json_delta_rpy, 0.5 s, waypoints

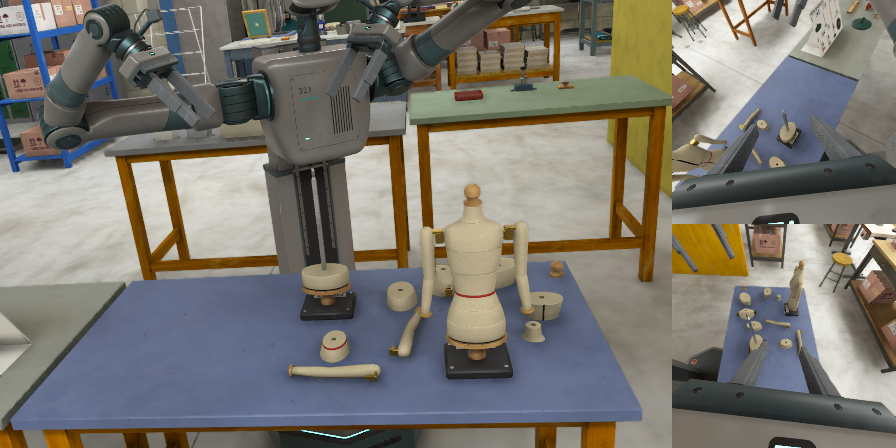R 453 -408 518, 43 52 -74, 77 -64 0, 59. L 435 -77 507, 11 -63 -77, -99 -17 0, 96. Base. Camera 1782 -658 759, -87 34 -36, 40 91 -10

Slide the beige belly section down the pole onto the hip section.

{"right": {"position": {"x": 0.2, "y": 0.6, "z": 0.3}, "rotation": {"roll": 0.0, "pitch": -0.1, "yaw": 0.1}}, "left": {"position": {"x": 0.1, "y": 1.3, "z": 0.2}}, "base": {"forward": -31.7, "left": -104.4, "turn_left": 12.4}}
